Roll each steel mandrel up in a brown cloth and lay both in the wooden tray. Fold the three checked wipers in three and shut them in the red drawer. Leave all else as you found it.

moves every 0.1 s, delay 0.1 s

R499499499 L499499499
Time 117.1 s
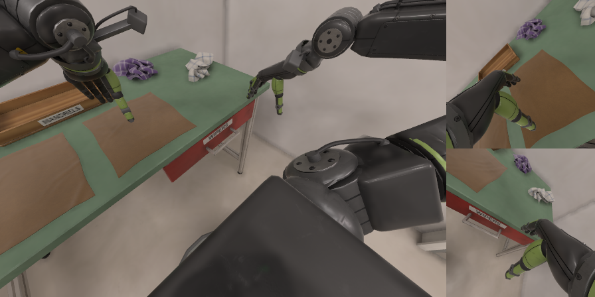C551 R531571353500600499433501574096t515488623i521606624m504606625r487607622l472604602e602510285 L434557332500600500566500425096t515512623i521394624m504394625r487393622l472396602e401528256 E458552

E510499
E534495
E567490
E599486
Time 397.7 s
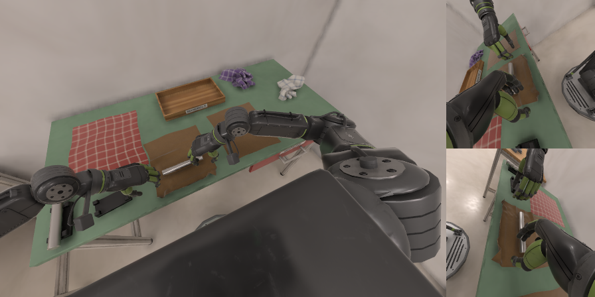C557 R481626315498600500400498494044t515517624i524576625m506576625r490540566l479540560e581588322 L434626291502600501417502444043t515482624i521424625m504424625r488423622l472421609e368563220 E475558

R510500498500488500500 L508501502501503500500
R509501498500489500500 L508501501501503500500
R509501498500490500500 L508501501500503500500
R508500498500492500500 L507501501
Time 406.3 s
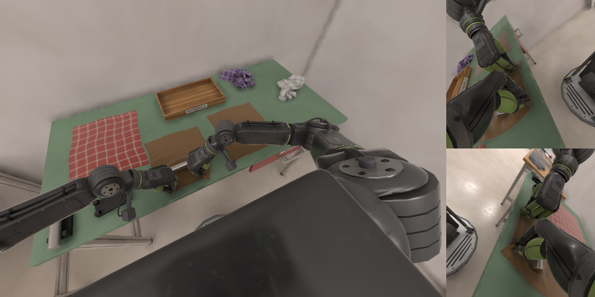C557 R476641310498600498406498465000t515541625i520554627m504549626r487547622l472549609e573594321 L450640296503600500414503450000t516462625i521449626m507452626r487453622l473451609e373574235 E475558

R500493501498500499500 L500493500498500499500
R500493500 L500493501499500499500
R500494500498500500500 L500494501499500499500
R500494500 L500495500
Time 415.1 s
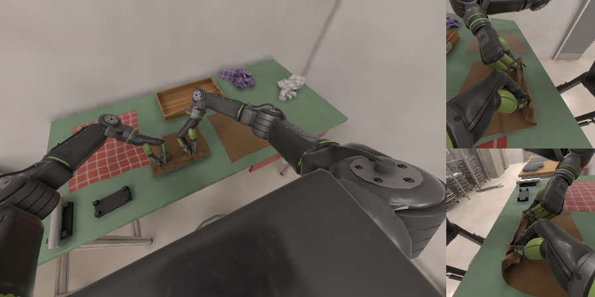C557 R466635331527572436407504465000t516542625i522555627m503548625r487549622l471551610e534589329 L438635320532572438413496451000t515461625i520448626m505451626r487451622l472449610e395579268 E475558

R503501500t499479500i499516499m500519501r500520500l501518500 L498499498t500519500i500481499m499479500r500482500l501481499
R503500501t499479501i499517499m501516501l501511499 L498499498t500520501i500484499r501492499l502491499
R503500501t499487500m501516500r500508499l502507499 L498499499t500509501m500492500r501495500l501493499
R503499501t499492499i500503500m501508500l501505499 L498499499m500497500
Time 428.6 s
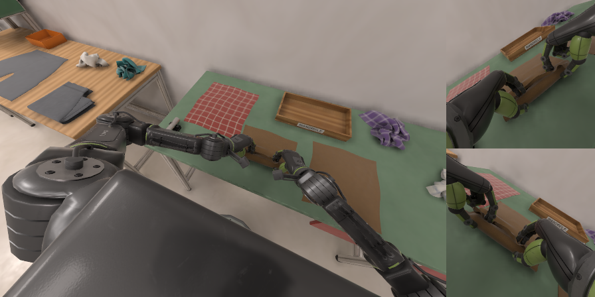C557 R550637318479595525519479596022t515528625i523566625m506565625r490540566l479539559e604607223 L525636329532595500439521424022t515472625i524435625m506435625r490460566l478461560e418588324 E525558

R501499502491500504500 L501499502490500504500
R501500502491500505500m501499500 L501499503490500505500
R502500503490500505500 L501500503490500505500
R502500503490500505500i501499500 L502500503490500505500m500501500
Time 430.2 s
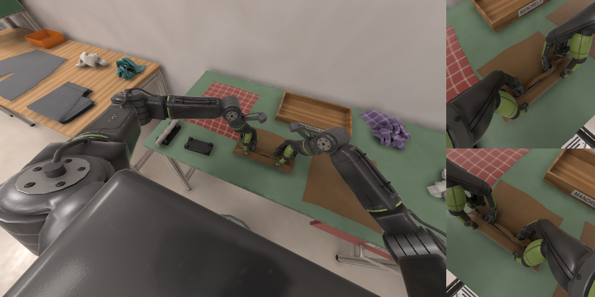C557 R552637322454583470516542589023t515528625i524565625m506566625r490540566l479539559e603599246 L527636333507583445441459430022t515472624i524435625m507434625r490460566l478461560e432577334 E525558

R502500502492500503500 L501500502493500504500
R501500502492500503500 L501500502493500504500
R501500502493500503500 L501500502493500504500
R501500502494500503500 L501500501493500503500
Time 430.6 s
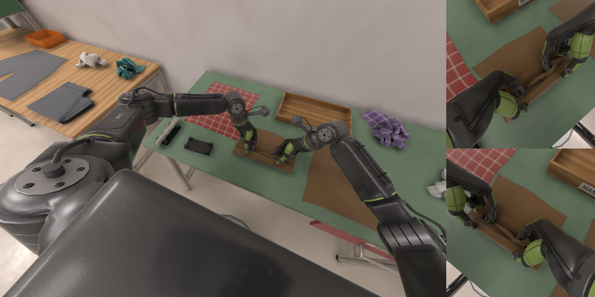C557 R553638323448575458513555582023t515528625i524565625m506566625r490540566l479539559e601597251 L527637335501575434445446437022t515472624i524435625m507434625r490460566l478461560e437578335 E525558

R500500501495500503500 L501500501495500502500
hold
hold
hold
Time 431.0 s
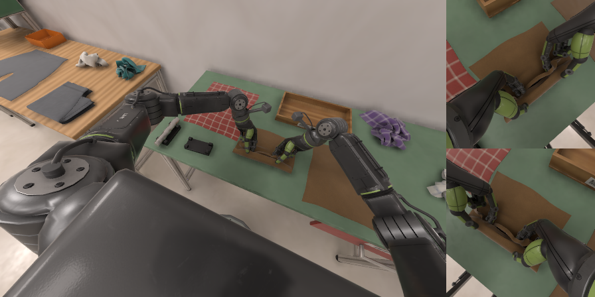C557 R553638324446570453511561578022t515528625i524565625m506565625r490540566l479539559e600597254 L527637335499570429447439441022t515472624i524435625m507435625r490460566l478461560e440578335 E525558

R501499500503500498500 L500499500503500499500
R501498501506500497500 L500498502506500497500
R501497501508500496500 L501497503508500496500
R501497502509500496500 L501497502509500496500
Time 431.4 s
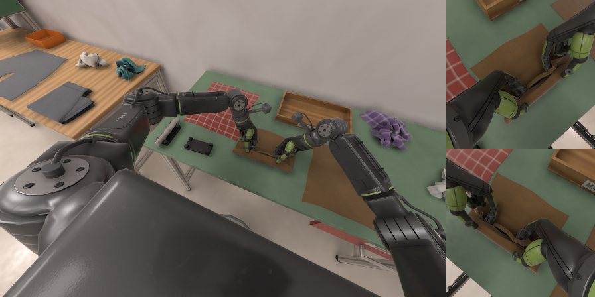C557 R553638324447573456512558581023t515528625i524565625m506565625r490540566l479539559e600597253 L527637336500573432445443439022t515472624i524435625m507434625r490460566l478461560e439578335 E525558

R502497502510500496500 L501497503509500496500
R502497503510500495500 L502497503510500495500e493496500
R501497503510500495500 L502497504510500495500
R502497503510500496500 L502497504510500496500
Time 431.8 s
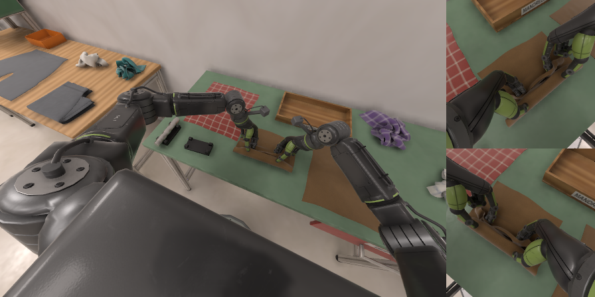C557 R554637326453582467515544588023t515528625i524565625m506566625r490540566l479539559e602598249 L529636338505582442442456432022t515472624i524435625m507434625r490460566l478461560e435577335 E525558

R502498503509500496500t499501499 L502498504509500496500t501495499i500502499m500502499r500499499l501499499
R502498504508500496500 L502498504508500496500t501494499m500503499r500500497l501499497
R502499504507500496500 L502499505507500497500t501494499i500502500
R502499504506500497500 L502499505507500497500t500503501i500498501m500499501r500500502l500500501
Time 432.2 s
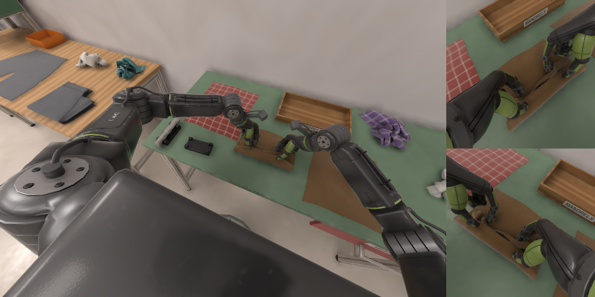C557 R555636329458588479518531593023t516528624i524565625m506566625r490540566l479539559e603598247 L530636341511588454440469427017t515468623i524437624m507436624r490460565l479461558e433577335 E525558

R502500503505500498500i499500500 L502499504506500497500t499505501r500500502
R502500503505500498500t500504499i499498499m500498499r500500499l500500499 L503500504504500498500m500498501
R502501503t500506499i499496499m500497499r500500497l500500497 L503501504503499499500r500500501
R502501503502500499500 L502501504502500499500
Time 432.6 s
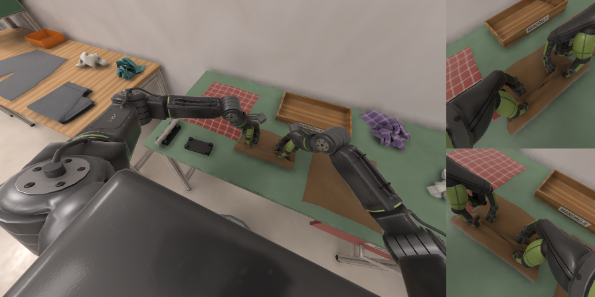C557 R557636331461591486519523596021t516529624i524565625m506565625r490540566l479539559e604599245 L531636344514591461439478424021t515471624i524435625m507435625r490460565l479461559e432577334 E525558

R502500503502500499500m500498500r500500497l501500497 L502500503501500499500
R501500503r500500497 L501500502
Rt500499500r500500497l500501498 L500500501
Rr500501498
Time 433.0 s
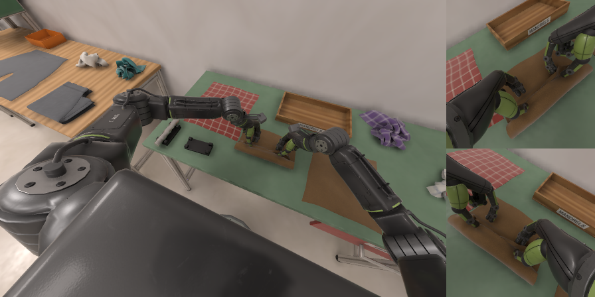C557 R557637333462592488519520596013t516534623i523562624m506562624r490540562l479539556e603599245 L532637345515592463439480424022t515472624i524435625m507435625r490460566l479461559e433578334 E525558

Rt500498501i500501501 L500499499
Rt500498501m500501501r500501500l500500501
Rr500501502 E498500
Rr500500502l500500502 E482500
Rm500499500 E452500
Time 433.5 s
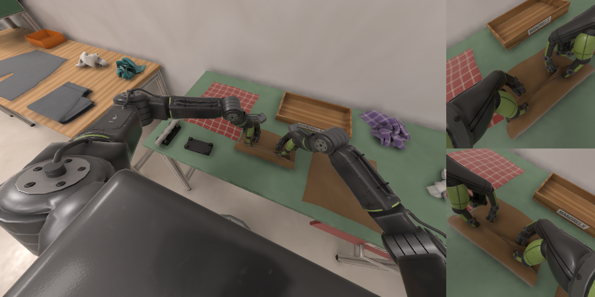C557 R557637333462592488519520596016t516532624i523563625m506563625r490541561l478540555e603599246 L532637346515592463439480424022t515472624i524435625m507435625r490460566l479461559e433578334 E525558

Ri500499500r500500501 E418500
E390500
E377500
E380500
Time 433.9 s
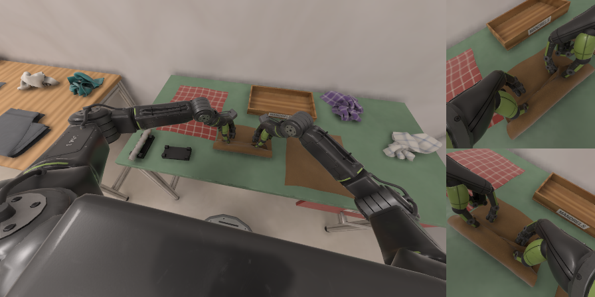C557 R534637344466592480497520598016t515531624i523562625m506562625r490541563l478540556e598599269 L507637351523592468457480412022t515472624i524435625m507435625r490460566l479461559e413578317 E512558

Rt500501500l501499501 E401500
E436500
hold
hold
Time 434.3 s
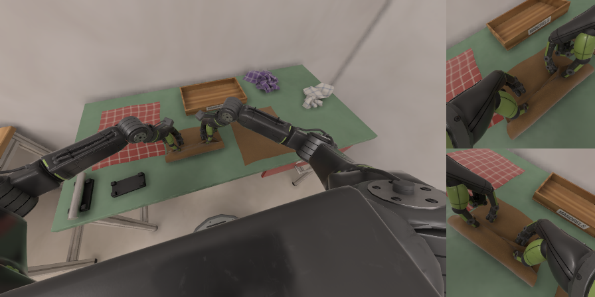C557 R475637348480592466449520584015t516532624i523562625m506562625r490541563l479539557e568599314 L448637340536592483506480402022t515472624i524435625m507435625r490460566l479461559e383578264 E483558

hold
hold
hold
hold
R500491500 L500491500
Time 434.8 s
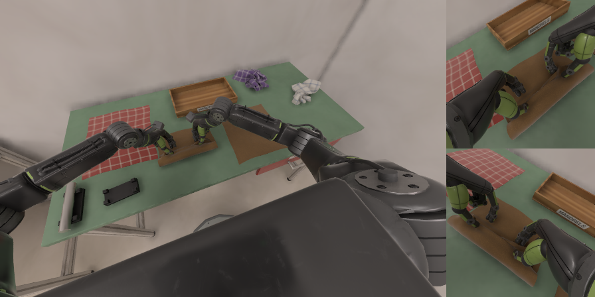C557 R471637347482592465446520581015t516532624i523562625m506562625r490541563l479539557e565599317 L444637337537592485511480403022t515472624i524435625m507435625r490460566l479461559e382578259 E480558

R500483501r500500501 L500483500
R500482500502500500500t499499500 L501482500502501501500
R501485498504499500500t499496500i501504500m500503500r499500502l500500502 L501485499504501503500
R501488497508497501500 L501488497506502505500
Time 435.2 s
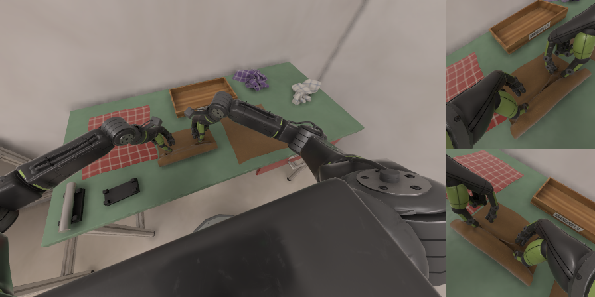C557 R470632347482592466446519582015t515532624i523562625m506562625r491541564l479539558e564597318 L443632338536592486510481402022t515472624i524435625m507435625r490460566l479461559e381576259 E480558

R502490495511496501500m500503500r500500502 L503490495509504507500
R503492492513496500500r500499501 L503492491510504509500
R505493490514496500500 L503493489510504509500e495498493
R506494487514496500500 L504494486510504509500e495499492
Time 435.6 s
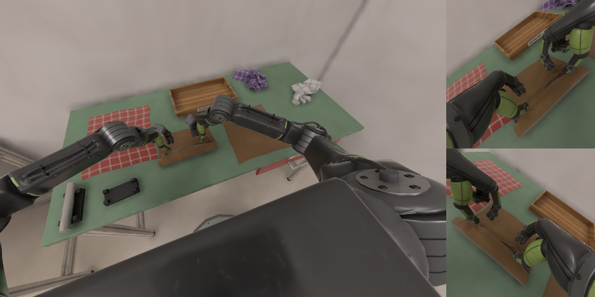C557 R471628345483597482441504580022t515529624i524566625m506565625r490540566l479539559e567597318 L444628336524597498507496400022t515472624i524435625m507435625r490460566l479461559e379575257 E480558

R507495486514496500500 L505495484511504508500e496502490
R508496484513496500500t500500501 L505496482511504508500
R509497483513496500500 L505497481510504508500
R510498482512496500500e514501493 L505498480509504508500
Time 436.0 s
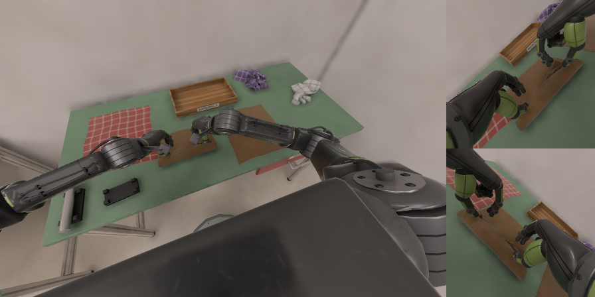C557 R474626340483599501436488576022t515528624i524566625m506565625r490540566l479539559e573598315 L445626330512598513500513401022t515472624i524435625m507435625r490460566l479461559e377576253 E480558

R510498482511497500500 L505498480508504508500
R509498483510497500500 L505498481507503506500
R508499485508497500500 L505499483506503505500
R505499491505498500500 L503500489504502503500
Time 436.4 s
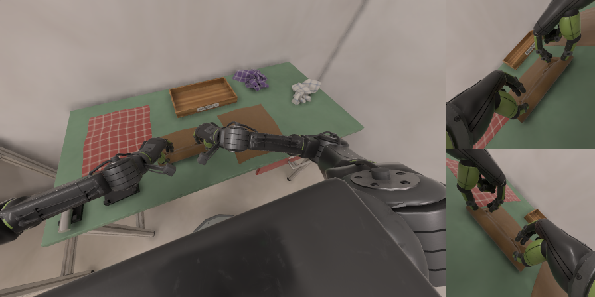C557 R478625334482597517433476570022t515529625i524566625m506565625r490540566l479539559e579599311 L446625322504597524493524403022t515472624i524435625m507435625r490460566l479461559e376579248 E480558

hold
hold
hold
R500499499
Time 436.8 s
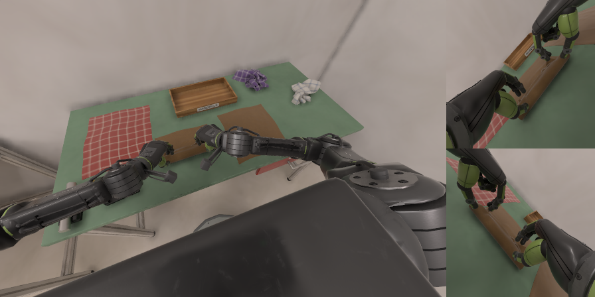C557 R479625333482597519432474568022t515529625i524566625m506565625r490540566l479539559e580600310 L447625321502596526492526404022t515472624i524435625m507435625r490460566l479461559e376580246 E480558

hold
Lt504498501i501495501m500499500
Lt528486497i502477501m500488503r500501505l500500501
Lt546467485i503451492m500455503r498493532l499500516
Lt544451468i502441480m499436493r493453553l493479540
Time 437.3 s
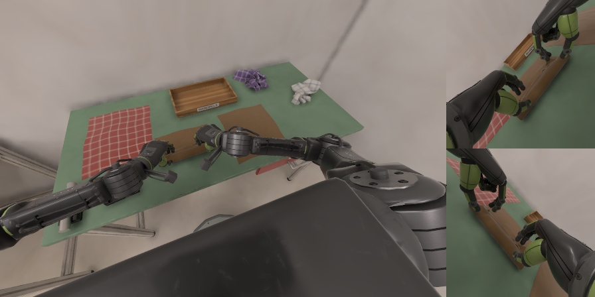C557 R479625332482597519432474568022t515529625i524566625m506565625r490540566l479539559e580600310 L447625321502596526492526404026t534464624i525419627m507426628r491461571l479461560e376580246 E480558

Lt519445458i500453476m498434476r490408532l482436536
Lt495456465i500475482m498461478r494411500l481422508
Lt487474478i500487489m499483487r500448481l487445488
Lt493491493i500494494m499492492l498479487
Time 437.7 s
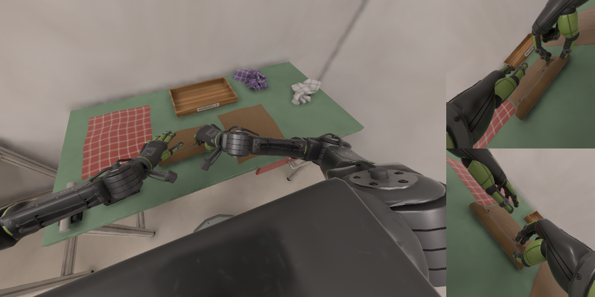C557 R479625332482597519432474568022t515529625i524566625m506565625r490540566l479539559e580600310 L447625321502596526492526404029t564402578i527362602m505353608r481368609l460391597e376580246 E480558

L500499499t494497500i500496496r501491492l501492493
Rt505501500i500504501m500501500 Lt497499501r500494494l501495495
Rt528514497i502523501m500513504r500500505l500500501 Lt497499500i500499499
Rt547533484i503549492m500538505r499509535l500499513
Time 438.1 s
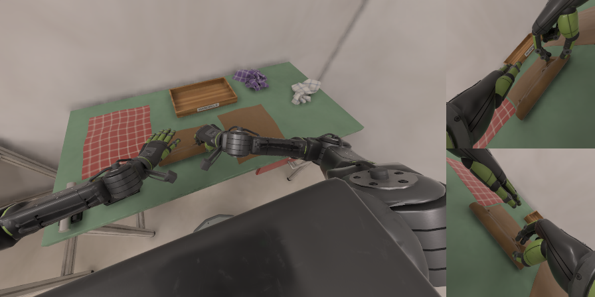C557 R479625332482597519432474568023t518529625i524569626m506567625r490540566l479539559e580600310 L447625321502596526492526404030t556397575i527356597m504347603r482356599l460377586e376580246 E480558

Rt544549468i502559480m499564492r494552554l493521540
Rt518555458i501550473m498569474r493596529l483564537
Rt493545464i499524484r494587498l481577512
Rt488525480i499510492l488556488
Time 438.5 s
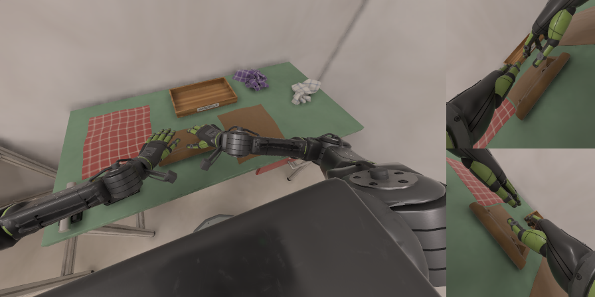C557 R479625332482597519432474568037t569587587i527636604m505642613r483614619l467581606e580600310 L447625321502596526492526404029t555396574i527356597m504347602r482355598l460377585e376580246 E480558

Rt492510491i500505494m499506493r500512491l498521487
Rt495503499r500509491l500508493
R502502496501500501500l500506494 L501501496502500500500
R505507490503499503500 L503505489504501500500
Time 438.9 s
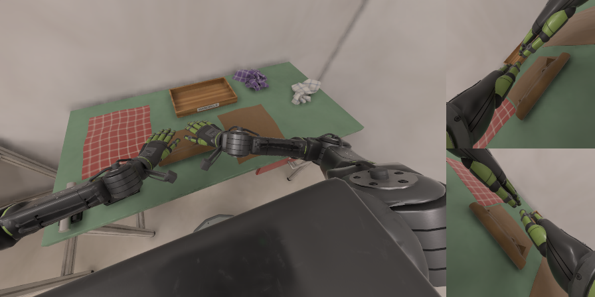C557 R479625332482596519432474568029t557604574i527642597m504653602r483643600l460620588e580600310 L447625321502596527492527404029t555396574i527356597m504347602r482355598l460377585e376580246 E480558

R508511485504497505500i500501500r500501499l500501498 L504510483506503499500
R509514483505496506500i500500501l500501499 L504513481507503499500
R509516483506497506500i500500501l500500499 L504515482508503499500
R509519485506497507500 L504518483509504499500e500510477
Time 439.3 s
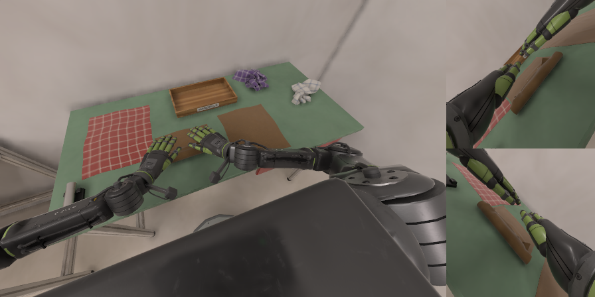C557 R482631327474593525432464564030t555604575i527643597m504653602r482645597l460624585e587601303 L448630314505593535489536407029t555396574i527356597m504347602r482355598l460377585e375584239 E480558

R507520487505496507500 L503520485509504499500e501509479
R505521490504497505500 L503521488507503499500
R503521493503498503500 L503521491504502499500
R503522495 L502521493
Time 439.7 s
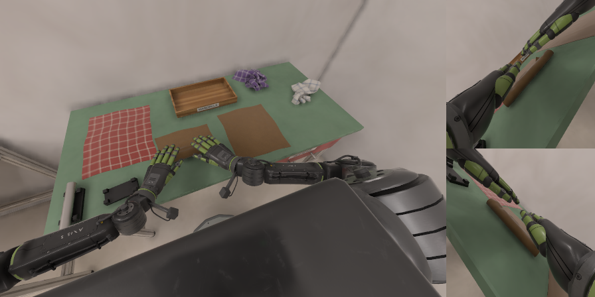C557 R484639322465589530432454558030t555604575i527643597m504653602r482645597l460623585e594603293 L449639309508589546485546413029t555396574i527356597m504347602r482355598l460377585e376588230 E480558

R502521496 L502520495
R501518497 L502518497
R501513498e499502497 L501513499
hold
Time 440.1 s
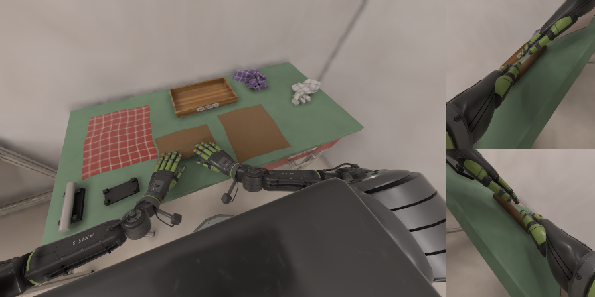C557 R484648321464588530432453557030t555604575i527643597m504653602r482645597l460623585e595606288 L450647308508588546485547413029t555396574i527356597m504347602r482355598l460377585e378593227 E480558

L500500499
R500499500
hold
R500500500 L500500499
R500503500 L500503500
R500504499 L500505500
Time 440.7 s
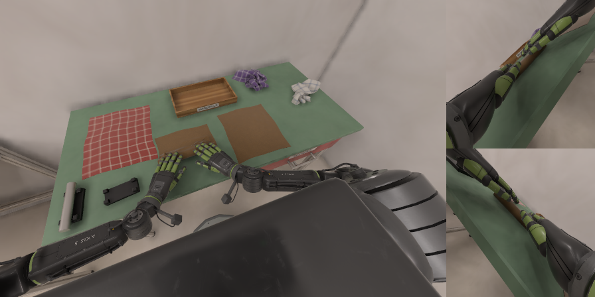C557 R485649321464588530432453557030t555604575i527643597m504653602r482645597l460623585e594606288 L450648308508588546485547413029t555396574i527356597m504347602r482355598l460377585e379593227 E480558

R500505499 L501505499
R501505499 L501504499
R501505499 L500504499
R500504499 L500503500
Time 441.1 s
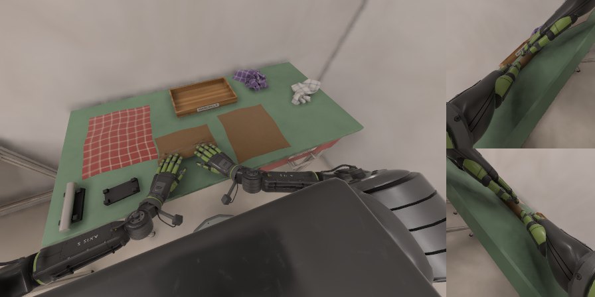C557 R484651321464588530432453557030t555604575i527643597m504653602r482645597l460623585e594607287 L450651308509588546485547413029t555396574i527356597m504347602r482355598l460377585e379594227 E480558

hold
hold
Rm501499502r500499501 L500500499
hold
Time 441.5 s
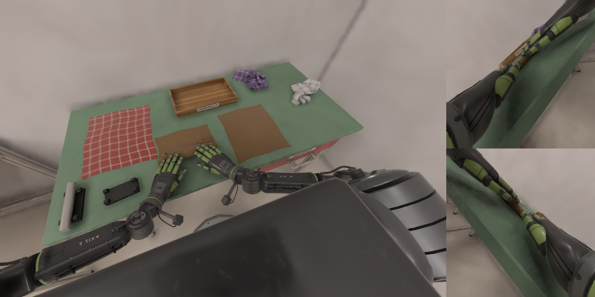C557 R484653321464588530433453557030t555604575i527643597m504654601r482646596l460623585e594608286 L450652308508588546485547413030t555396574i527356597m504346602r482355597l460377585e380595227 E480558

R501501500m501498502r500498502
R501502500m501498502
Rm500498503
Rm500497503
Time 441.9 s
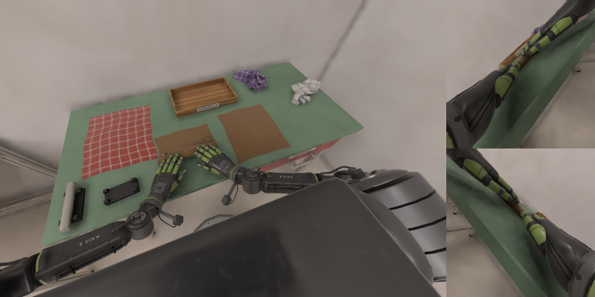C557 R484653321464588530432453557030t555604575i527643597m505655600r483646596l460623585e594608286 L450652308508588546485547413030t555396574i527356597m504346601r482355597l460377585e380595227 E480558

Rm500497504 Lr500501501
Rm500497504r500497503
Rm500496504
Rm501498502r499497503 Lm501501501
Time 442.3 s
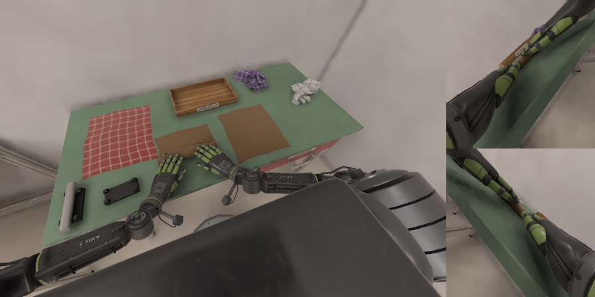C557 R484653321464588531433452556030t555604575i527643597m504655601r483646596l460623585e594608286 L450652308508588546485547413030t555396574i527356597m504346601r482355597l460377585e380595227 E480558

Rm501497502r499497503
Rm501496503 L499500501500500500500r500501501
Rm501496504 Lm500501502
Rr499497504
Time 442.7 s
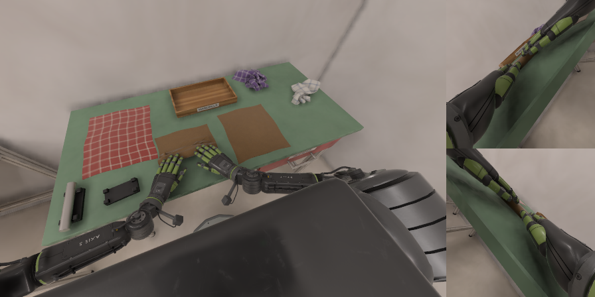C557 R484653321464588531433452556030t555604575i527643597m505654601r482645597l460623585e594608286 L450652308508588547485547413030t555396574i527356597m505346601r482355597l460377585e380595227 E480558

Lm499502502
hold
Rm500496505
Rr500497503
